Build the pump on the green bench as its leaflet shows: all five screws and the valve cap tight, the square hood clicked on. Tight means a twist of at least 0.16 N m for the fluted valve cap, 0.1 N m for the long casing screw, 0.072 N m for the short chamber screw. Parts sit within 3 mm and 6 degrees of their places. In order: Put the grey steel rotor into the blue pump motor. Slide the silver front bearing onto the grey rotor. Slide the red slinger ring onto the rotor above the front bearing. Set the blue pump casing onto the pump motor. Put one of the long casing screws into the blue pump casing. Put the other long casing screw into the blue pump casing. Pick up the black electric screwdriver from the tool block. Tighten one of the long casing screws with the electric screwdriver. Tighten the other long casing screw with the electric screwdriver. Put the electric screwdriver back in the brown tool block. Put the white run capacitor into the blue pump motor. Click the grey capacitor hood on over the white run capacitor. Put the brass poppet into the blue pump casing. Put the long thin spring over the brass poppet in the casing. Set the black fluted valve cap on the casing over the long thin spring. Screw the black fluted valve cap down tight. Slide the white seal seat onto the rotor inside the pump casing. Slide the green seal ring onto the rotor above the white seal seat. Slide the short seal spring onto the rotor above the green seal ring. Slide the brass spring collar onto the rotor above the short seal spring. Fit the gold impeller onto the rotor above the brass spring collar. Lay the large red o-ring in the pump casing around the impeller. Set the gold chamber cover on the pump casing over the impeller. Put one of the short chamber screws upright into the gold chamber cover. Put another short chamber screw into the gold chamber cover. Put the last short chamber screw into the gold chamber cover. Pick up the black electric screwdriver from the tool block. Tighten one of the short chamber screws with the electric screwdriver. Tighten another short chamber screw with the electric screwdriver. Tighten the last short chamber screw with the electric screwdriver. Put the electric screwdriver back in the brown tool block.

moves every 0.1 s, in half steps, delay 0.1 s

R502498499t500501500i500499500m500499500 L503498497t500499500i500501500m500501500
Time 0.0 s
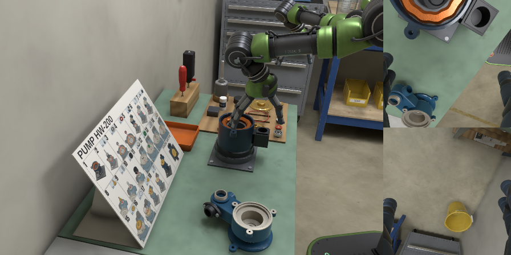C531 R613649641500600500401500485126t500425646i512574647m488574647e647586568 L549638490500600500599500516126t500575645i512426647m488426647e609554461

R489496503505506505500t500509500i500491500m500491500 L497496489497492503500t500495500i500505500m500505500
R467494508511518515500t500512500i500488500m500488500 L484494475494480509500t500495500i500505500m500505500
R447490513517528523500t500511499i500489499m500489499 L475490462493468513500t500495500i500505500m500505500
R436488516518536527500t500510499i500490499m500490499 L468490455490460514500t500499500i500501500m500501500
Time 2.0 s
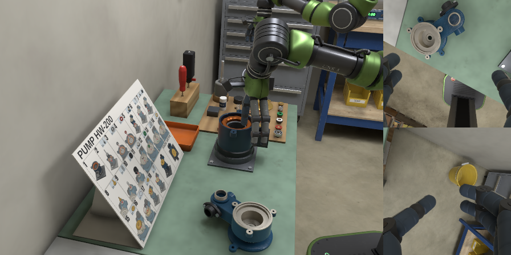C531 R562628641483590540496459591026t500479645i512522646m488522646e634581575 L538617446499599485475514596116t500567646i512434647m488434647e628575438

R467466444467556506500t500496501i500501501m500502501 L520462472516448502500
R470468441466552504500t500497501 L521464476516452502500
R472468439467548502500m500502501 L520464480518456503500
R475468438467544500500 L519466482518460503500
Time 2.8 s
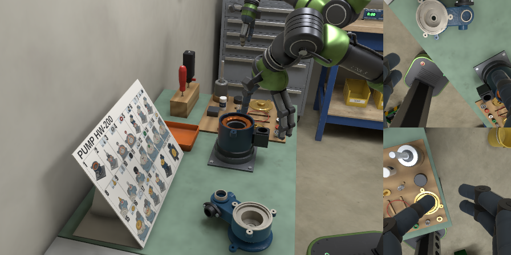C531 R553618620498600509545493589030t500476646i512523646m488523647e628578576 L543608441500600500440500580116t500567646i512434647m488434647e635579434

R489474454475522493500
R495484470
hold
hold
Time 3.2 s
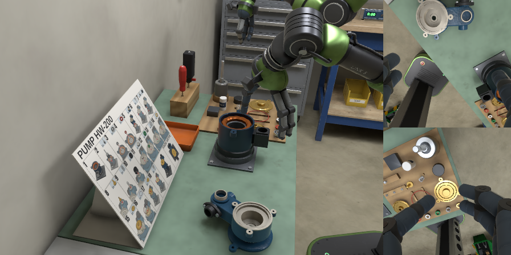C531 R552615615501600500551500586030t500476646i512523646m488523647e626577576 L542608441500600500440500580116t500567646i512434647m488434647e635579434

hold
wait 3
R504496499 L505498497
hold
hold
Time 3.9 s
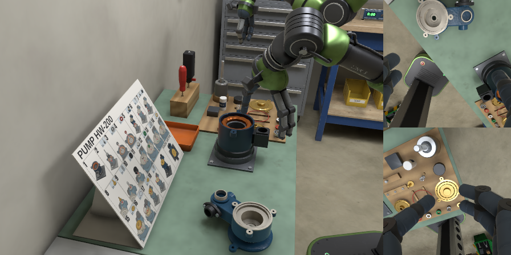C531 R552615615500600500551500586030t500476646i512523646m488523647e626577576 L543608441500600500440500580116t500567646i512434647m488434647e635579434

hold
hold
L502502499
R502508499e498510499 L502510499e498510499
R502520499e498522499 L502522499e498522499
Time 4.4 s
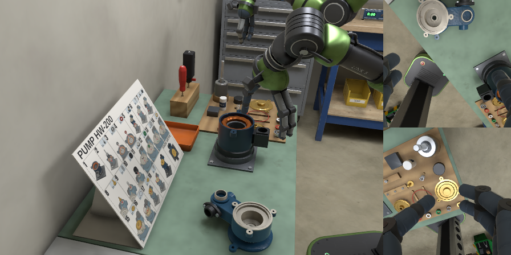C531 R552616615500600500551500586030t500476646i512523646m488523647e626578576 L543609441500600500440500580116t500567646i512434647m488434647e635579434

R503528497e498530499 L503528497e498530499
R503522497e498526499 L503524497e498526499
hold
R502502499
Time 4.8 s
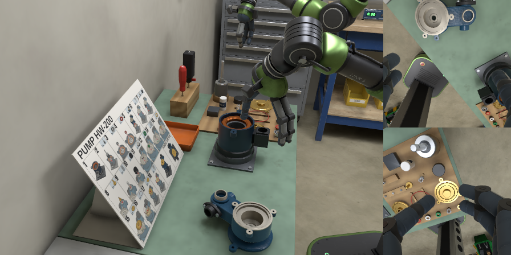C531 R552620615500600500551500586030t500476646i512523646m488523647e626582576 L543613441500600500440500580116t500567646i512434647m488434647e635584434

L502498499
hold
hold
B503501499
B512504496
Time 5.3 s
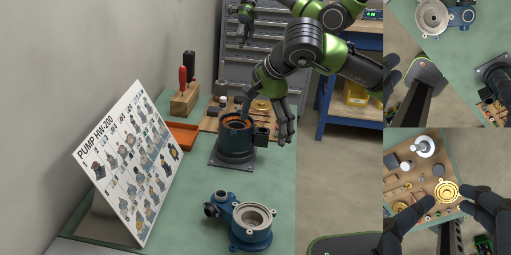C531 R552620615500600500551500586030t500476646i512523646m488523647e626582576 L543613441500600500440500580116t500567646i512434647m488434647e635584434

B525508491
B536511488
B542513486
B542513486
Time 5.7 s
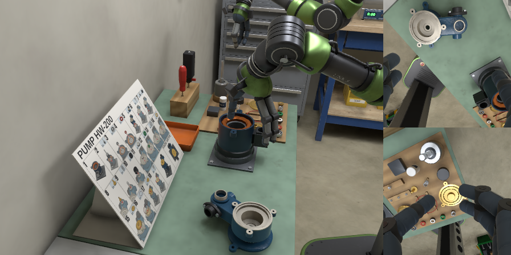C531 R543620613500600500554500584030t500476646i512523646m488523647e616582572 L528613440500600500443500582116t500567646i512434647m488434647e620583429

B537511487
B527508491
B514505495
hold
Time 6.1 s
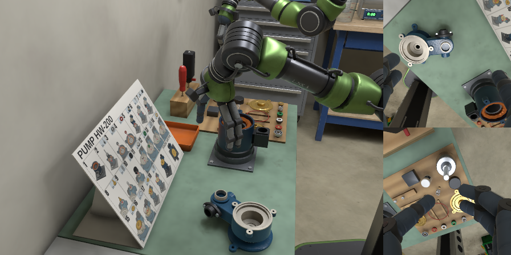C531 R534620611501600500556499583030t500476646i512523646m488523647e607582568 L514613438501600500445500584116t500567646i512434647m488434647e607584426

hold
hold
hold
hold
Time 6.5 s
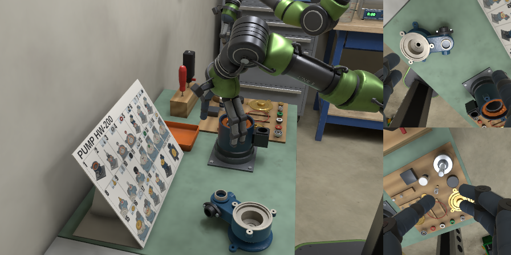C531 R536620612500600500556500583030t500476646i512523646m488523647e607582569 L516613439500600500445500584116t500567646i512434647m488434647e607584426

hold
hold
hold
hold
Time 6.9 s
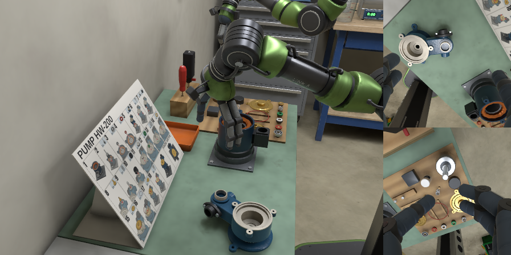C531 R535620612500600500556500583030t500476646i512523646m488523647e607582569 L515613439500600500445500584116t500567646i512434647m488434647e607584426

hold
hold
hold
R497510497t500501500m500499500
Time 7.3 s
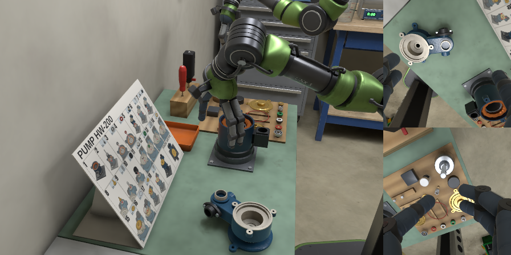C531 R535620612500600500556500583030t500476646i512523646m488523647e607582569 L515613439501600500445500584116t500567646i512434647m488434647e607584426

R494520498t500505499i500497499m500496499
R490538497t500502500i500498500m500498500
R488550499498498499500t500504498i500496499m500496499
R486550498t500499500i500500501m500501500
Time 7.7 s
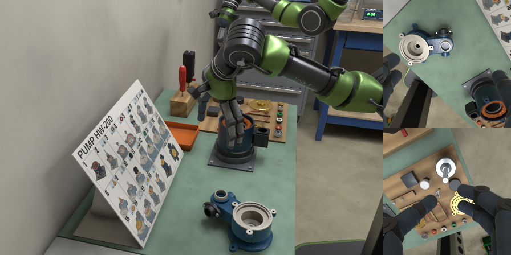C531 R533627612501600499556500583023t500480644i512520646m488519646e606582569 L515613439500600500445500584116t500567646i512434647m488434647e607584426

R488540499
Rt500498501
R499510498
hold
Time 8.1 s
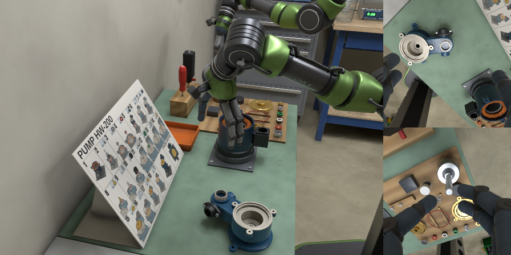C531 R531631612501600499556500583026t500478645i512521647m488521646e605581569 L515613439500600500445500584116t500567646i512434647m488434647e607584426

hold
hold
hold
R502514499
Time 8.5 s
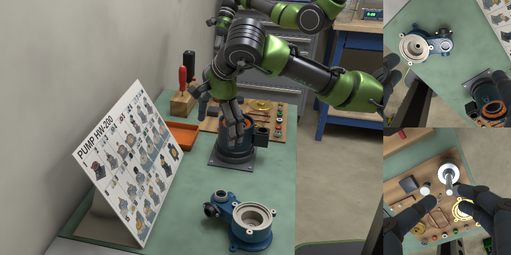C531 R531631612501600499556500583026t500478645i512521647m488521646e605581569 L515613439500600500445500584116t500567646i512434647m488434647e607584426

R502534499
R502568499501500502500
R504596499
R504608499
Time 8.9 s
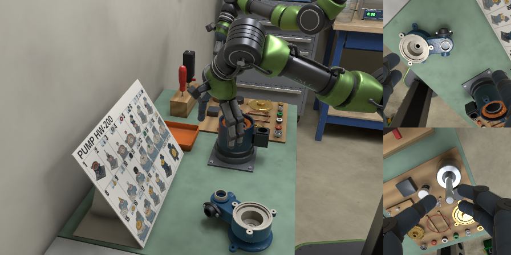C531 R532644612500600499556500583026t500478645i512521647m488521646e606582569 L515613439500600500445500584116t500567646i512434647m488434647e607584426

R504602499t500504500i500495499m500497500
R502574499502500501500t500505500i500494499m500496500
R503548497i500494500
Rt500505500i500495500m500496500
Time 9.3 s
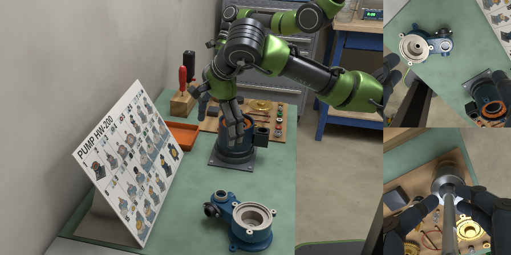C531 R532656612500600500556500583017t500483645i512516647m488518646e604580570 L515613439500600500445500584116t500567646i512434647m488434647e607584426

R502506499t500505500i500496500m500496500
R502500499t500505500i500495500m500496500
Rt500505500i500495500m500496500
Rt500499500i500498500m500496500
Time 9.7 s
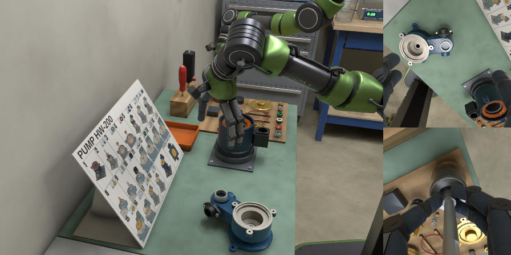C531 R532657612500600500556500583009t500487646i512512647m488514646e604580570 L515613439500600500445500584116t500567646i512434647m488434647e607584426

Rt500499500i500501500m500499501
Rt500509496i500493497m500495498
Rt500519491i500487494m500489495
Rt500519491i500486494m500488494
Ri500488495
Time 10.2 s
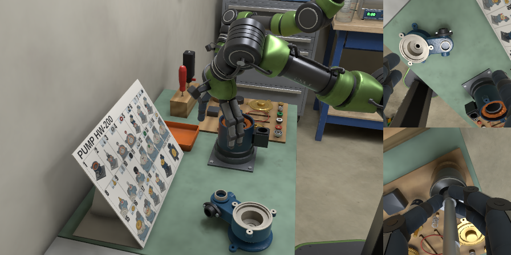C531 R531657612500600500556500583005t500489645i512509646m488512646e604580570 L515613439500600500445500584116t500567646i512434647m488434647e607584426

Rm500487495
hold
R502494499
R502488499t500520490i500487494m500486493
R502476499t500522489i500485493m500484492
R502460499t500521489
R502442499m500483492
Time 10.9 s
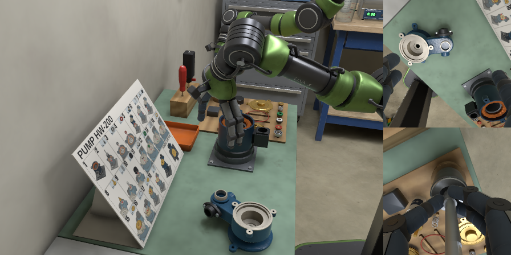C531 R532656612500600500556500583002t500491644i512505644m488515647e605581570 L515613439501600500445501584116t500567646i512434647m488434647e607584426

R502426494i500491496m500478490
R506426479i500492497m500483493
R505424458i500490496
R507432427t500512494
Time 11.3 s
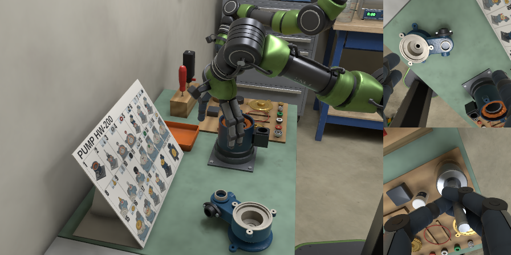C531 R532644609500600500556500583000t500498641i512502643m488504643e607583567 L515613439500600500445500584116t500567646i512434647m488434647e607584426

R508444397
R510460373t500513493i500490495m500492496
R510466366t500513493m500491496
R509476403t500491505i500505503m500507504
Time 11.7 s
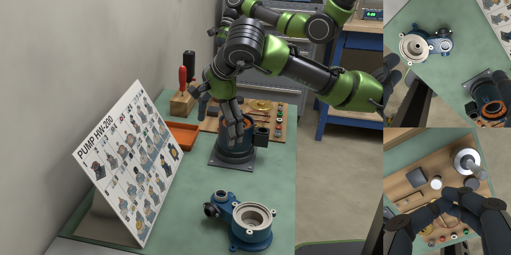C531 R533635591500600501556500583000t500499641i512502643m488504643e613588556 L515613439500600500445500584116t500567646i512434647m488434647e607584426

R505486448t500496505i500502504m500502504
Ri500501503
Rt500499501i500501501
R502500501t500509496i500492497m500492497
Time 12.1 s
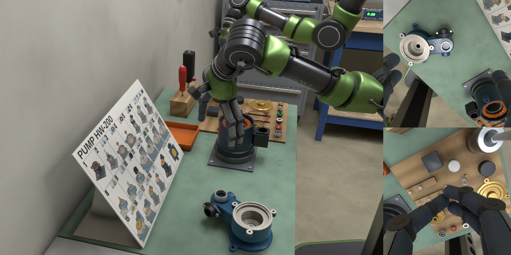C531 R533634584500600500556500583000t500494646i512504647m488506647e616590553 L515613439500600500445500584116t500567646i512434647m488434647e607584426

Rt500514493i500489495m500489495
Rt500518490i500485493m500486493
Rt500509496i500493497m500493497
Rt500503499i500497499m500497499
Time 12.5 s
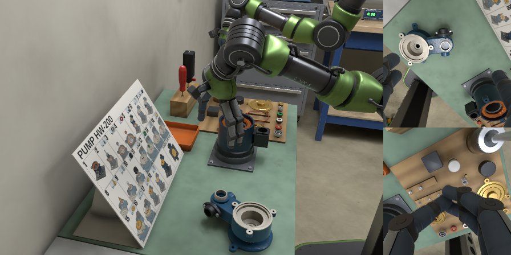C531 R533634584500600500556500583000t500498644i512502646m488503646e615590553 L515613439500600500445500584116t500567646i512434647m488434647e607584426

Rt500498501i500501500m500501501
Rt500498500i500501500m500501500
hold
Rt500500499
Rt500502499i500498499m500498499
R501496502t500501500i500499500m500499500
R502494515500496500500t500494501i500506500m500505500
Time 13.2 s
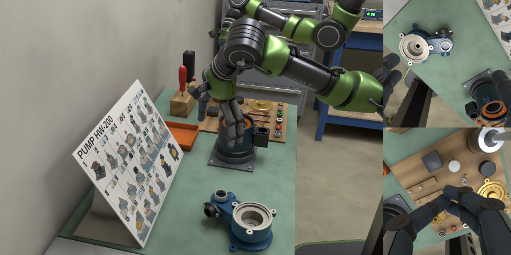C531 R533634584500600500556500583000t500496644i512504647m488504646e615590553 L515613439500600500445500584116t500567646i512434647m488434647e607584426

R501488537500492500500t500486501i500514500m500513500
R501484568500486500500t500483501i500516500m500513500
R498480595500484500500i500513500m500512500
R498484609500480500500i500507500
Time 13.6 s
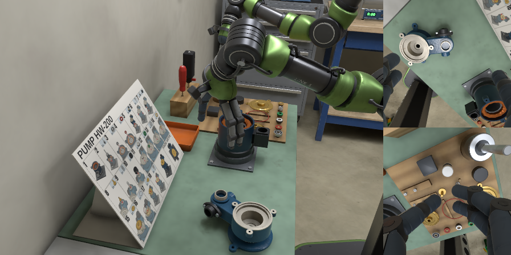C531 R533632596500600500549500587023t500479646i512519646m488518646e611587559 L515613439500600500445500584116t500567646i512434647m488434647e607584426

R499488605500480500500m500504501
R501494585500484500500
R502496556500490500500
R503496528
